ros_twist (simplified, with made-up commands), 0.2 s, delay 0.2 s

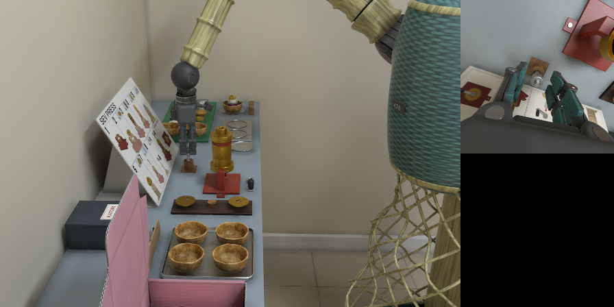R 693 -387 84, 0 0 -100, 20 98 0, 46. Base. Camera 938 1152 735, -22 -89 -40, -97 24 -1

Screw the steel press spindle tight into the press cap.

twist: {linear: {x: -0.001, y: 0.003, z: -0.003}, angular: {x: 0.00, y: 0.00, z: 0.00}}
gripper: {position: 0.046}
cmd_vel: {linear: {x: 0.000, y: 0.000}, angular: {z: 0.00}}
